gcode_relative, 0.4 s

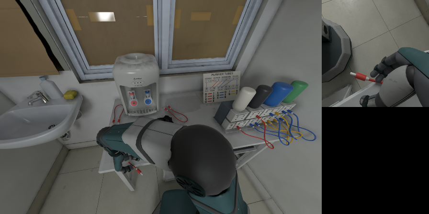R 208 369 813, 37 -55 -75, -56 51 -65, 40, tips 15 20 125, 21 75 126, 5 74 126. Base. Camera 22 190 1397, 73 15 -66, 20 -98 0

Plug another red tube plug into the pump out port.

G91 G1 X-15.2 Y-1.9 Z-12.6 A-0.5 B-0.1 C1.6 S30.1
M100 (thumb) 0.0 1.1 -0.2
M100 (index) 0.1 -1.6 -0.3
M100 (middle) 0.0 -1.3 -0.2
